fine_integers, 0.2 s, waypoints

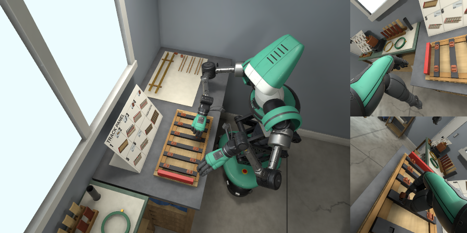R 505 120 867, 12 10 -99, 41 90 14, 2, tips 15 34 124, 16 58 125, 7 45 63, -10 42 56, -22 42 51. L 515 386 1026, 1 -1 -100, -99 -17 -1, 96, tips 15 12 123, 21 -106 124, 4 -106 125, -13 -107 122, -28 -104 102. Base. Camera 743 841 2046, -8 -60 -80, -99 13 0
50466,12035,86712,6501,29676,1943,236,1513,3429,12438,1585,5801,12533,683,4530,6287,-1042,4240,5615,-2199,4195,5117,51498,38613,102626,-24025,20218,-196,9600,1509,1199,12309,2110,-10567,12423,397,-10621,12530,-1254,-10690,12154,-2815,-10438,10221,0,0,0

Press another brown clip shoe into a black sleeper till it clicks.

50516,12030,85671,6450,29541,1854,0,1609,4584,12042,1774,4641,12138,680,4543,6297,-1014,4222,5622,-2143,4153,5121,51494,38601,102622,-24024,20218,-193,9600,1506,1199,12309,2112,-10567,12423,397,-10621,12530,-1256,-10690,12154,-2816,-10438,10221,-6,-20,0
